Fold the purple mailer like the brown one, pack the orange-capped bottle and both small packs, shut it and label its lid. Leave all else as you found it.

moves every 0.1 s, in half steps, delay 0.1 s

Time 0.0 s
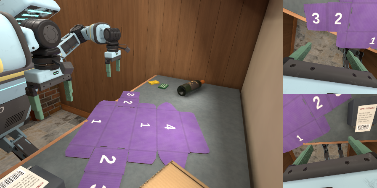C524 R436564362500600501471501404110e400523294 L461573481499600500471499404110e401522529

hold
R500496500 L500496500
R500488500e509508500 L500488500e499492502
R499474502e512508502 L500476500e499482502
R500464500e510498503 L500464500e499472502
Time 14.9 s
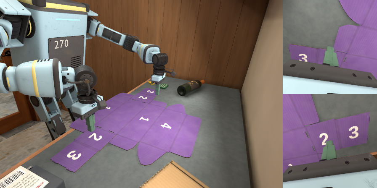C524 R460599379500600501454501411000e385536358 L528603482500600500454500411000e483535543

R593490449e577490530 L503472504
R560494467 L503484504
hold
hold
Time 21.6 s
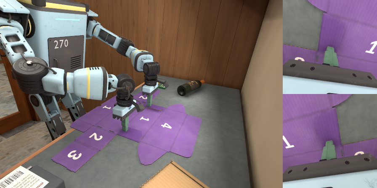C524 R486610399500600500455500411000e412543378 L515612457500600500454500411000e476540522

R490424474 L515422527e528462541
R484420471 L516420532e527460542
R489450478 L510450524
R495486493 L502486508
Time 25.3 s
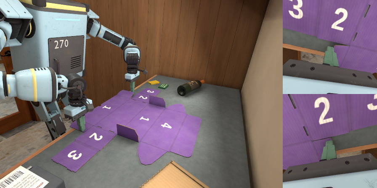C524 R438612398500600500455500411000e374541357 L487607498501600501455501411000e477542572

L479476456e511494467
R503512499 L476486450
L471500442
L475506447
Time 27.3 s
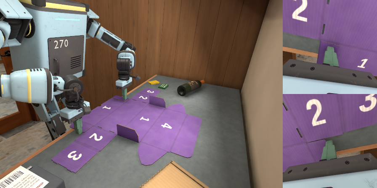C524 R437612394499600499455499411000e372540356 L477612477501600500455500411000e477549553

R510470519
R514468524
R516468532
R520470539
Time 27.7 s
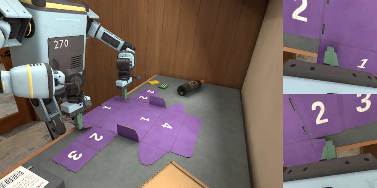C524 R438605396499600498454498411000e374539356 L477612477501600500455501411000e477548553

R522478547
R526488551
R529502555e545516518
R529506551
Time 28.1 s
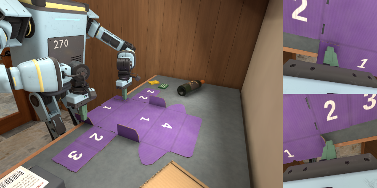C524 R442601405500600499455499411000e382541359 L477612477501600500455500411000e477549553

R524516548
R521528544
R518546538
R514556528
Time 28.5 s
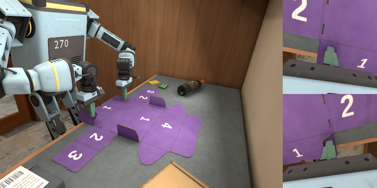C524 R447605415500600500455500411000e389546365 L477612477501600500455500411000e477549553

R508540514
R503510504 L498502499
R498480495 L502480505
R493452487 L504450514
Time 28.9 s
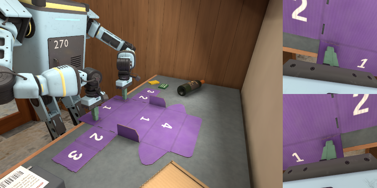C524 R448610417500600500455500411000e390548366 L476612477500600500454500411000e477548554

R490426474 L513424526e518458529
R484422471 L515422531
R489450478 L511450522
R495484493 L504484509
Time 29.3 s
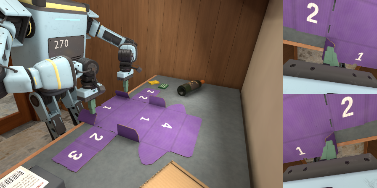C524 R446595412501600500455500411000e387541361 L479597482501600500455500411000e480541559

hold
hold
hold
hold
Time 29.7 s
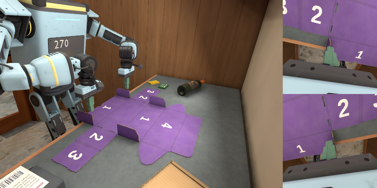C524 R446595412500600500455500411000e387541361 L479596483500600500455500411000e480541560

hold
R484504496493500487522 L509490496501524498515
R469508494486500472526 L521480491502550497530
R471520495480500459500 L525474489503560495500
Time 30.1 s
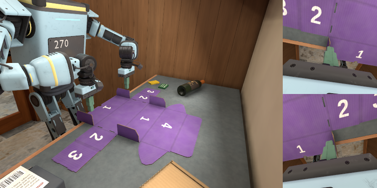C524 R444595411507600496455500411007e382541359 L481595482501600500444501417006e481538558

R483530497476500452500e453516494 L524476490503560495531
R496532500476498450500e461522501 L525478491503558495500
R502528501474498449500e468526507 L527478492502556497517
R502520501473500446500e470532513 L526476490502558497500
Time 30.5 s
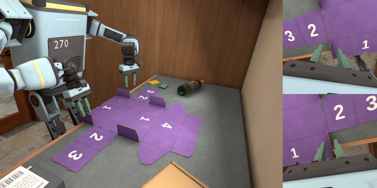C524 R441601411540589480455500411026e373546359 L486590480505600500414504449051e484533556

R503510499473500446496e470538517 L525476489503560495516
R503504499473500446500e470542520 L525478489503560495500
R503500499473500446494 L525476489501560494516
R500500500474500444500 L526476490500560496500
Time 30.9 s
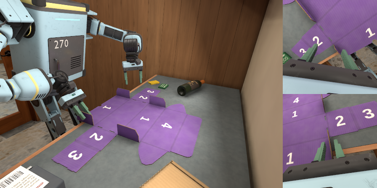C524 R441604411570561464455500411026e367554364 L492585478508600499401508491081e485527555

R497500501473500446500e487538527 L525476491502560497516
R499498502481498464480 L524476490503560495500
R502496501495498488500 L525478489503556495500
R510494494508500518500 L516486493502536497500
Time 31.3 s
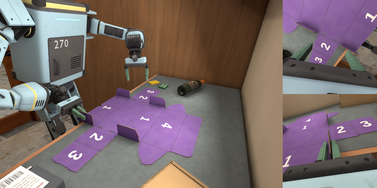C524 R441604411585531457455500411003e365559367 L497579476510599496407511535104e486523554

R517490491520500541500 L505494498501514498500
R520488488524500550500
R519490490525500553500
R519494490525500553500 L501502498
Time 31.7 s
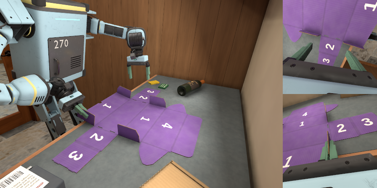C524 R444601409572559464455500411002e369551362 L499578475511599495411512545104e486522554

R519496490525502553500
R522500489525502553500
R523504488526502556500
R524508486528502557500
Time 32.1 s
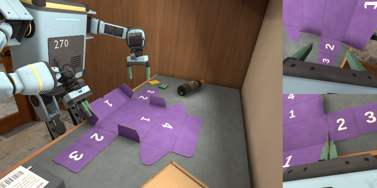C524 R448599407545586478456500410002e377543359 L499578475511599495411512545104e486522554

R525512484527502559500
R525516484527502559500
R524522486528502557500
R521526487526500556500
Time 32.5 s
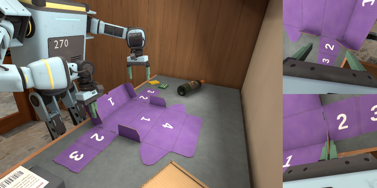C524 R454600405505600498455500411002e389541362 L499578475511599495411512545104e486522554

R520530488525500553500
R515528490519500540500
R506522494508500518500
hold
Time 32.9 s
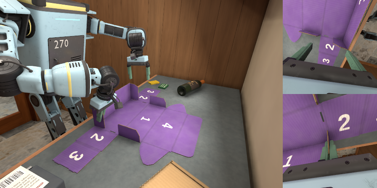C524 R458602403470594515455500410002e401542369 L499579475511599495411512545104e486522554

hold
hold
hold
hold
L503498499
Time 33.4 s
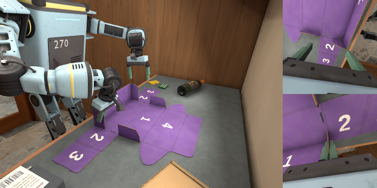C524 R458602403470594515455500410002e401542369 L499578475511599495411512545104e486522554

hold
hold
hold
R497516498
R491516500 L497500498 B502499501
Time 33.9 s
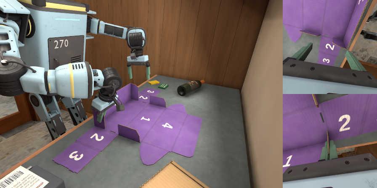C524 R458602403470594515455500411002e401542368 L499578475511599495411512545104e486522554

R485516503498502499500 L491500500500502500500 B505498503
R477516503 L486502501 B508498504
R475516504500502500500 L485502503500502500500 B510498505
R469516506e476502486 L482502504 B512497505
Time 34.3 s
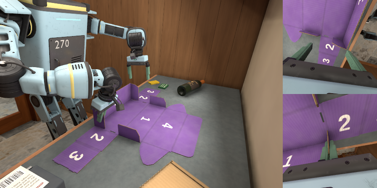C524 R458602403470594515455500411002e402542365 L499578475511599495411512545104e488523554

R466516508498504499500e474502485 L477500503500504500500 B513497506
R464516507e471504486 L476500502 B514497507
R461516508500504500500 L475500504500502500500 B514496508
R462516511 L475500507500502500500 B515496508
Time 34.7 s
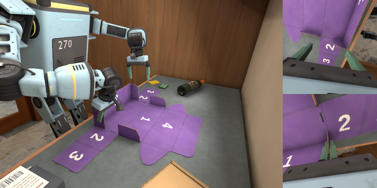C524 R458602403471594515455500411002e405542359 L499578475511599495411512545104e492523554

R463516509 L475502504500504500500e501496507 B514496507
R466516508498502499500 L477502503 B513497506
R468516507498504499500 L479500504 B512497506
R471516507 L482498504500502500500 B510498505
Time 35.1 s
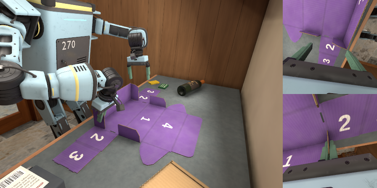C524 R458602403470594515455500410002e408542354 L499578475511599495411512544104e495523555

R476516505 L486500501 B508498504
R482516504499502497500 L490500501 B506498503
hold
R494516499 L498500499
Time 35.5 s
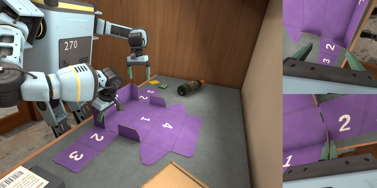C524 R458602403470594515455500410002e409542352 L499578475511599495411512544104e497523554

hold
hold
R496516500
hold
hold
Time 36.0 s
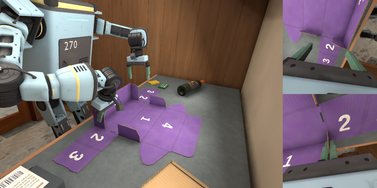C524 R458602403471595515455500411002e409542352 L499578475511599495411512544104e497523554

R500500500500500500500 L509526500
L516548500502498501500
L512546500
L503530499
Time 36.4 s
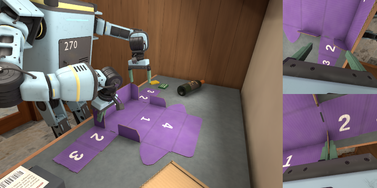C524 R458601403471595515455500411002e409542352 L501585475510599495411511544104e496526554

L498518499
R500502500502500501524 L500512500
L500512500
L500512500498500499500
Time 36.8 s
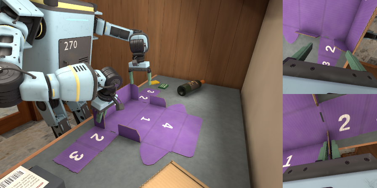C524 R458602403471595515455500411026e409542352 L501586475509599496411510544104e496527554

hold
R507500495
R545500477501500503500
R588500458 L503510499
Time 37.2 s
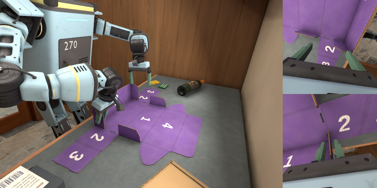C524 R461602401471594515455500411026e411542353 L500586475509600496411510544104e496527554

R612498448501498503500
R613500446501498503500
R601508451
R588516458499500502496
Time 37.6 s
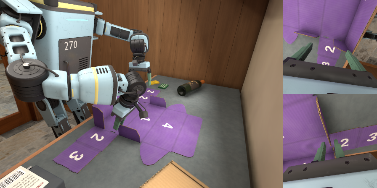C524 R484602390468593516456501410026e427541362 L500586475508600496411509544104e496527554

R576524462
R567530467
R549528475
R523514488
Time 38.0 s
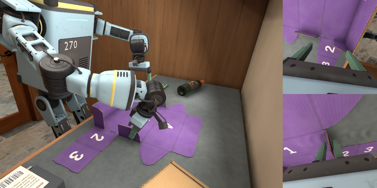C524 R497607383467593517456500410022e440539375 L500586475508600496411509544104e496527554

R507504495
hold
hold
R500502500500500500478
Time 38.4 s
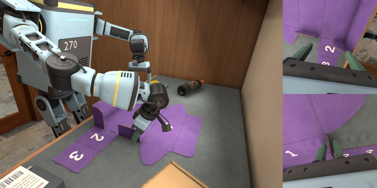C524 R498607383468593516456500410022e440539375 L500586475509600496411510544104e496527554

R500502500
hold
hold
hold
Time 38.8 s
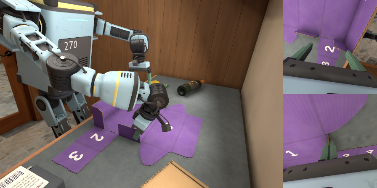C524 R498608383468593516456500410002e440539375 L500586475508600496411510544104e496527554

hold
R501496498499500493500
R497488498497498480500e457498446
R495482497498498471500
R492478498498498467500
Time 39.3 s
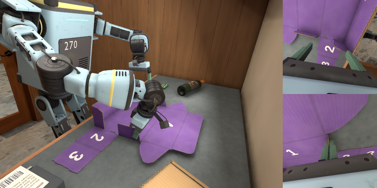C524 R497605383479597515457505410002e433539367 L500586475508600496411510544104e496527554

R489476499496498461500
R487470502495496451500
R482470504494492446500
R478468506494490441500
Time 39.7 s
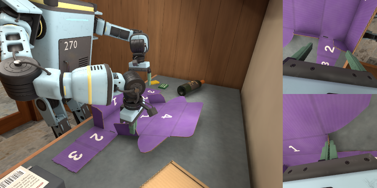C524 R494599383510599513463516409002e415539353 L500586475508600496411509544104e496527554

R475472509492488441500
R471472511490484440500
R470476513487486442500
R468480516482490446500
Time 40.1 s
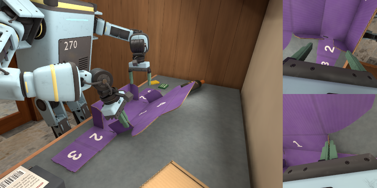C524 R488594385549587508478522405002e393537345 L500586475508600496411509544104e496527554

R466484520478492449500
R468488521478494453500e430520502
R468492521479496456500e433538513
R469496522478496458500e432548524
